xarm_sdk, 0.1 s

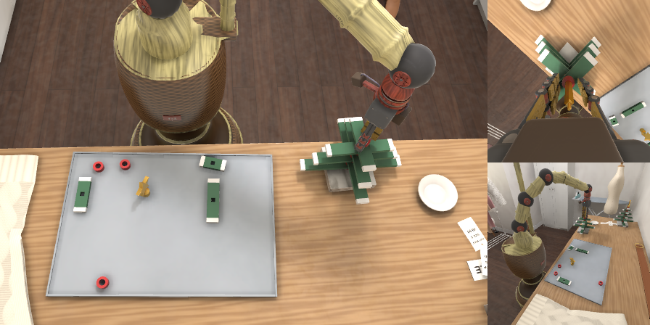R 468 526 184, 0 -1 -100, 77 -64 1, 41. Base. Camera 954 174 1080, -43 5 -90, 3 100 4
arm.set_servo_cartesian([467.8, 525.8, 184.3, 179.6, 0.2, 50.0])
arm.set_gripper_position(265)
base.move(0.0, 0.0, 0.0)

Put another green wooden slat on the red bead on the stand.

arm.set_servo_cartesian([467.9, 525.9, 184.2, 179.6, 0.1, 50.0])
arm.set_gripper_position(277)
